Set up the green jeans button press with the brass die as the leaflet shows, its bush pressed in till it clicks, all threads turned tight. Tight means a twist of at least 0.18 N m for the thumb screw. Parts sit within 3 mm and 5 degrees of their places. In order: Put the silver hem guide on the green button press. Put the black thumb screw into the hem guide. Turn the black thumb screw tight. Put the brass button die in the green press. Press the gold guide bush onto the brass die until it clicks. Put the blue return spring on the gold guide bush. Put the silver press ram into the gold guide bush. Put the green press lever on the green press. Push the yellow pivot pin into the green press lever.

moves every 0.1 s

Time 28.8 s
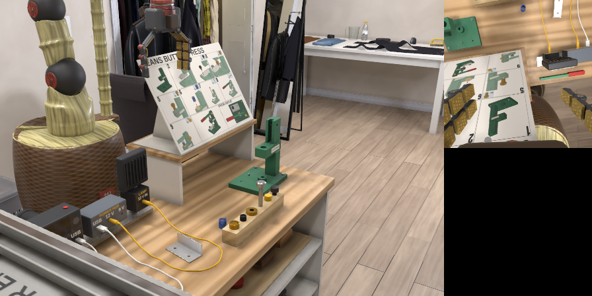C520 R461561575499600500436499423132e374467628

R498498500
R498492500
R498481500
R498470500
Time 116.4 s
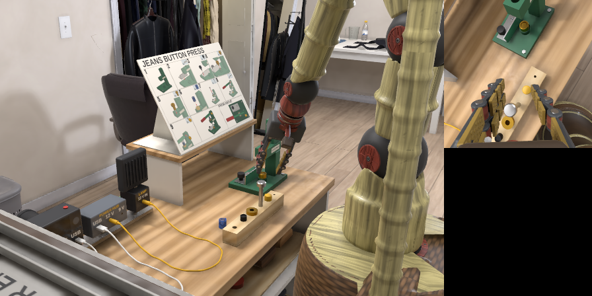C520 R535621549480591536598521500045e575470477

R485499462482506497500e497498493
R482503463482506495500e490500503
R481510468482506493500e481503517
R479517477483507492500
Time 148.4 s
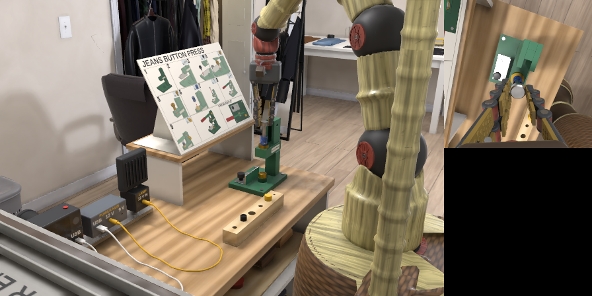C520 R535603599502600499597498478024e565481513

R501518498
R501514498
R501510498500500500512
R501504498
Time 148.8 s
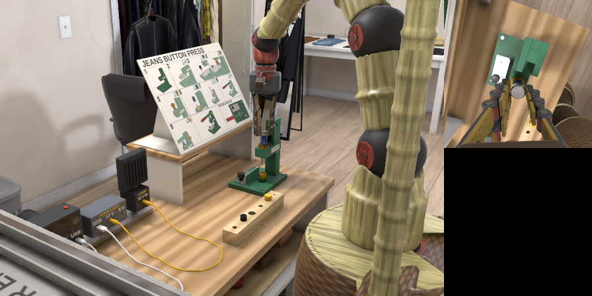C520 R535610599501600500598499478024e564483516

hold
hold
hold
hold
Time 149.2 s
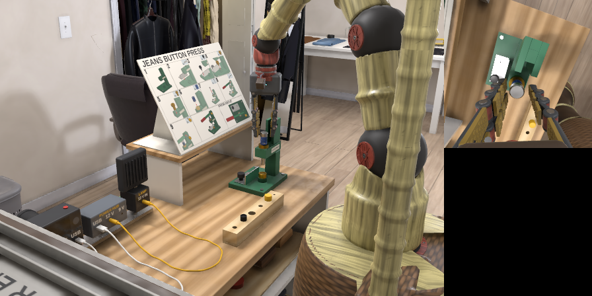C520 R535611598501600499598499478036e564483516

R499497499
R500487499
R500477498500500500496
R497473493
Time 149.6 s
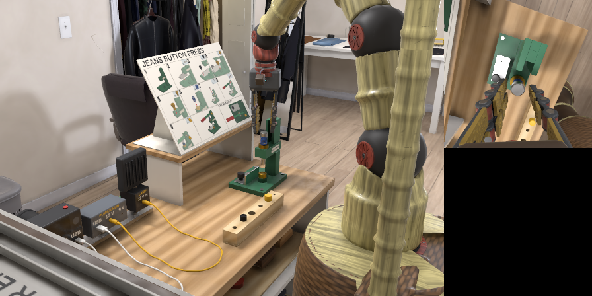C520 R535606599501600499598499478036e565482514

R492477486500501500500
R482483476500502500500
R474488467500503500500
R467490463500503500500
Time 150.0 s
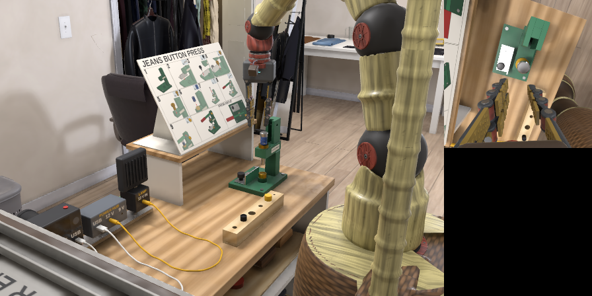C520 R530600592501600500597499476032e564478506

R463489463500503500500
R461488466
R459487469499503501500
R458488471499503501500
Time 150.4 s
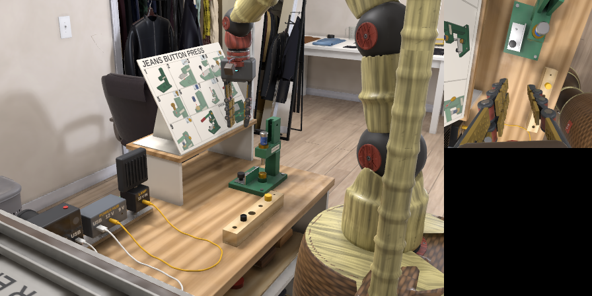C520 R512595575502600500596498471032e560475497

R456487473499503501500
R454487476500503501500
R453487478500503501500
R453489479499503501500
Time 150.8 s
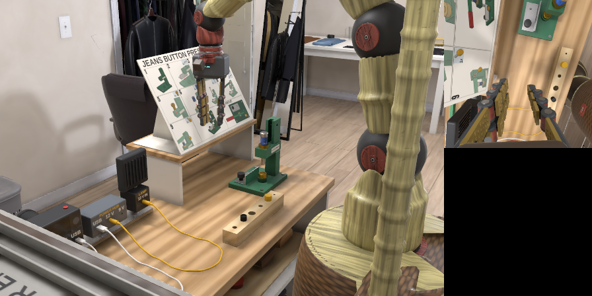C520 R492590565502600501594499467032e554475493

R452490481499503501500
R452492483499503501500
R451493485500503501500
R450496486500503501500
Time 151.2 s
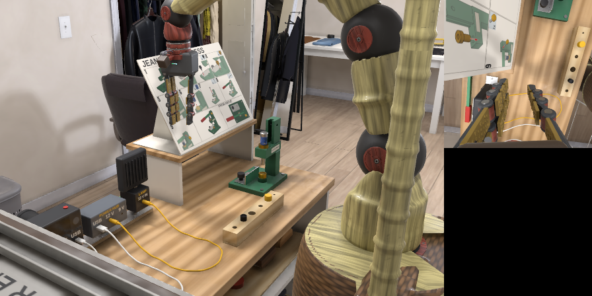C520 R471587557502600500593499463032e545478493

R450499487500503501500
R450503489500503501500
R451506490500503501500
R452512491
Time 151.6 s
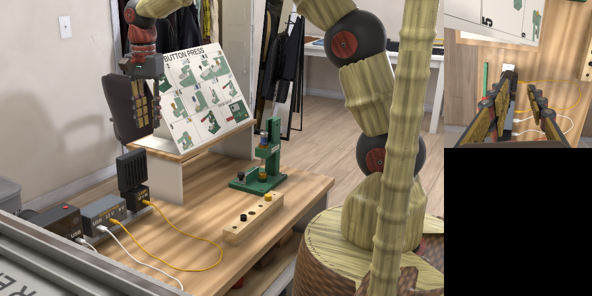C520 R449588552502600500591499459032e531485495

R454517492500503502500
R456522493500503502500
R459527494500503502500
R463533495500503501500
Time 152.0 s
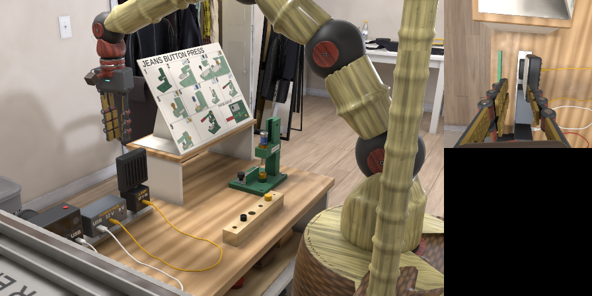C520 R430598549501600500589499455032e517496498

R467538496500503501500
R472542497500503502500
R476544497500503502500
R481546497500503501500
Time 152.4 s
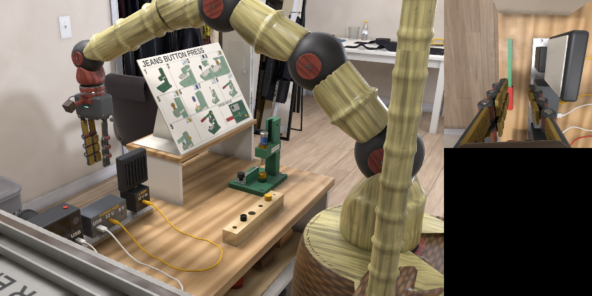C520 R416616547501600500587499451032e505510501

R485548498501503501500
R489546498
R492541498500502502500
R496530499500502502500
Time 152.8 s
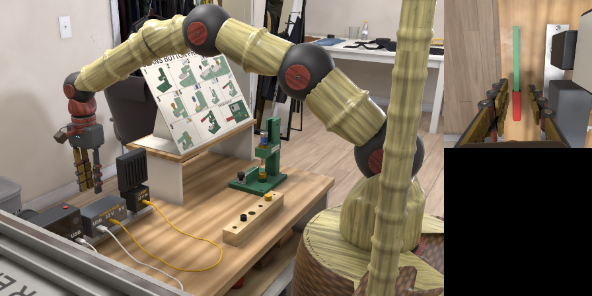C520 R410635545501600500585499448032e497523502

R499519500
R500507500
hold
hold
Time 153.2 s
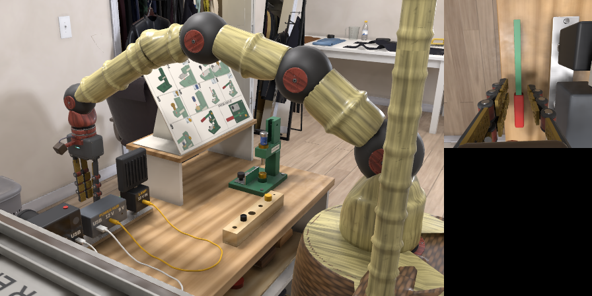C520 R409641545500600500585500447032e496526502

R502499501500501500500
hold
hold
hold
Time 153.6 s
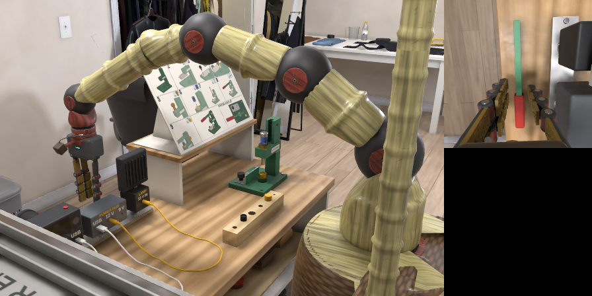C520 R409641545500600500584500446032e495526503

hold
R503498500
R503498501
hold
hold
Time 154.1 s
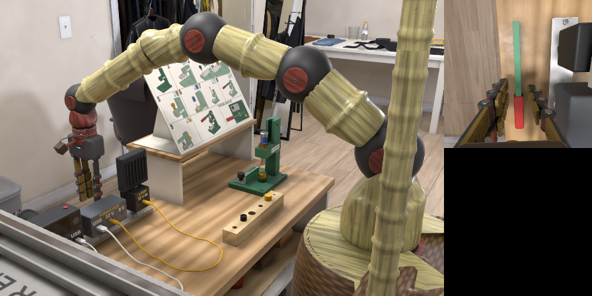C520 R410641546500600500584500446032e496526503

R502498500
hold
R502502500
R502511500
R502519500500501500500
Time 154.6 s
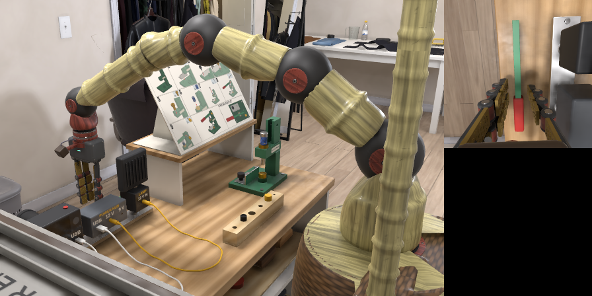C520 R410644545500600500584500446032e495527503

R501521500
R501518500
R502515500
R502510500
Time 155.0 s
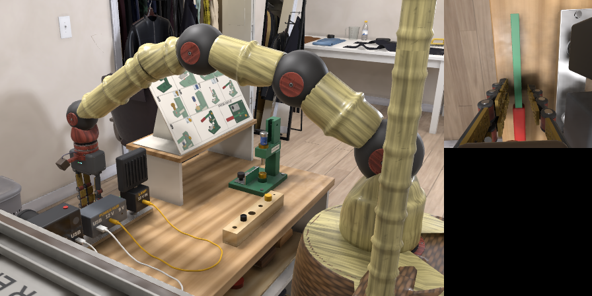C520 R410653545501600500584500446032e493532504

R502504500
hold
hold
R501498500500500500468
hold
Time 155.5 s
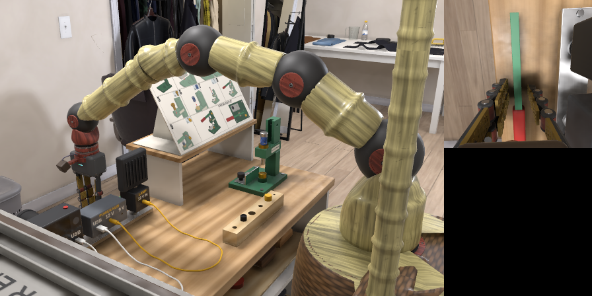C520 R410653545500600500584500446032e493533504

hold
hold
R502497500
hold
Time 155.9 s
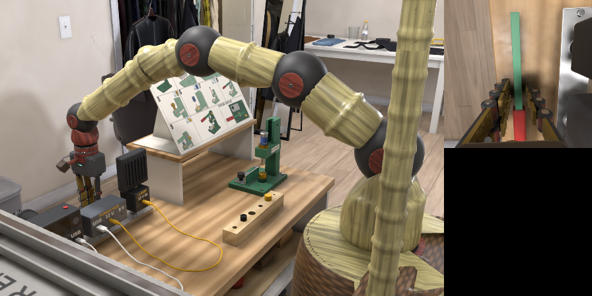C520 R410653545500600500584500446026e493533504

hold
hold
hold
hold
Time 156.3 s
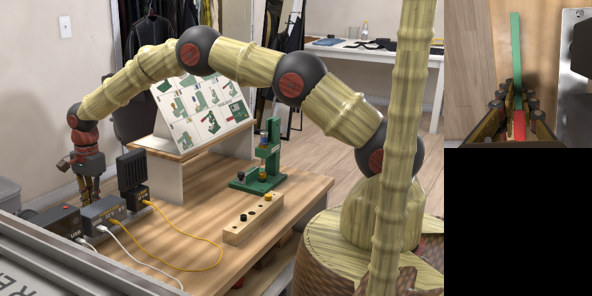C520 R410653545500600500584500446012e493533504

hold
hold
hold
hold
R502487500
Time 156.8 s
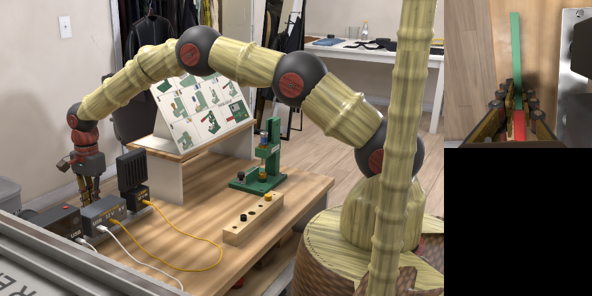C520 R410653545501600500584500446011e493533504

R503475500
R504458500500500501500
R508448499
R512438500499500501500
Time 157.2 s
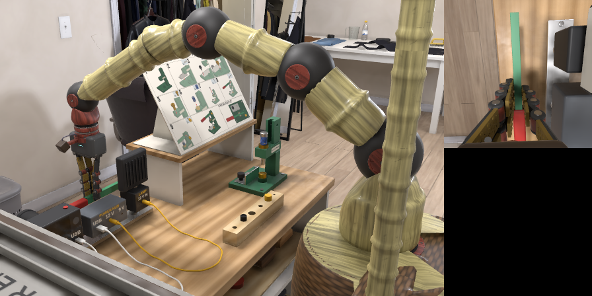C520 R412636545500600501584501446011e497523502

R517435499
R522434497
R527435494499500500500
R534439492
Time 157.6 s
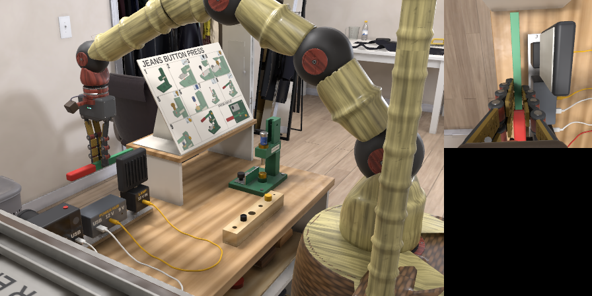C520 R421610544498600500584501446011e509505498

R541444491498500500500
R549452489
R555460488
R560470488
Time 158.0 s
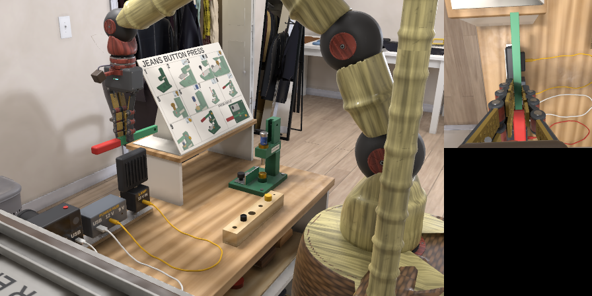C520 R442592539498600499584501446011e527487491

R564479490498500499500
R567489494
R568497498
R568503503499500500500
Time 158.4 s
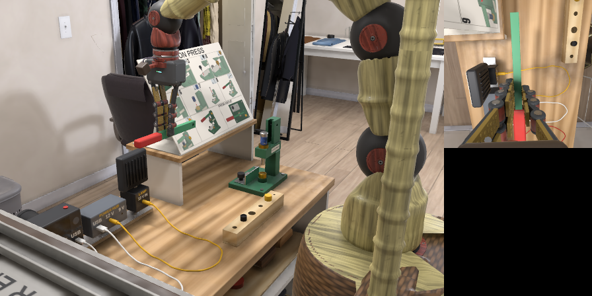C520 R470589537497600497584501446011e547475485

R567507508
R565510515499500499500
R563512522499500499500
R559512531
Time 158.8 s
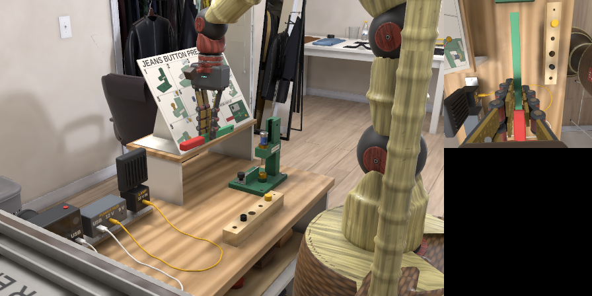C520 R496594544497600496584501446011e561471482

R554511539499500499500
R547508547
R541506551500500500500
R532504548500500500500
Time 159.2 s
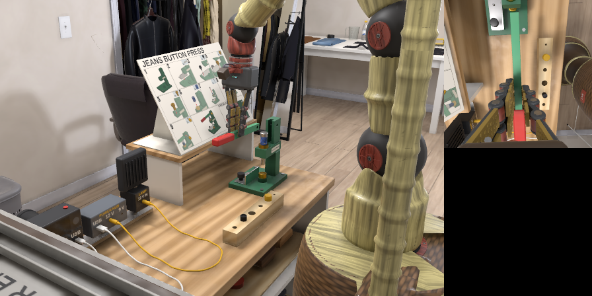C520 R515598564496600494584500446011e564473491

R524503541
R518505532
R515509525
R513509518
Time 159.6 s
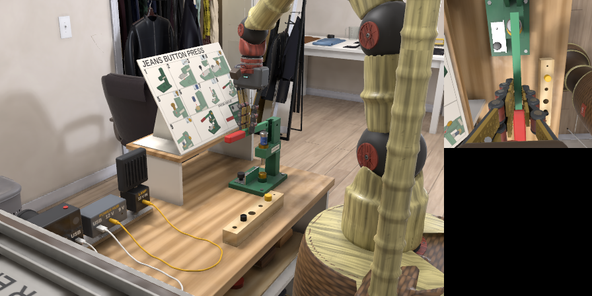C520 R522602577497600494584499446011e564477500

R510507513
R505503507
R502500501
hold
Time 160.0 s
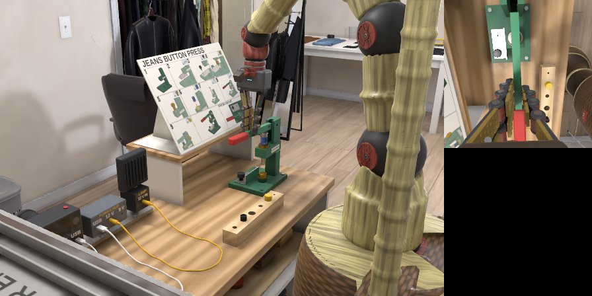C520 R524604580497600494584500446011e564478504

hold
hold
hold
R499498498
hold
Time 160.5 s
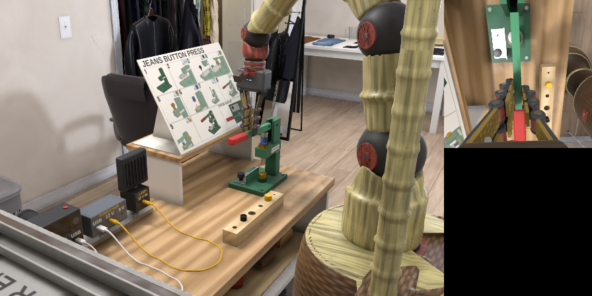C520 R523604580497600494584500446011e564478504

R499497497
hold
hold
hold
R501498500
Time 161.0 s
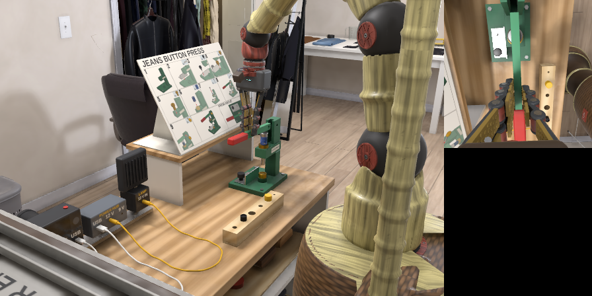C520 R523604580497600494584500446011e564478503

R501499502
R502499503
R503499503
R503498503
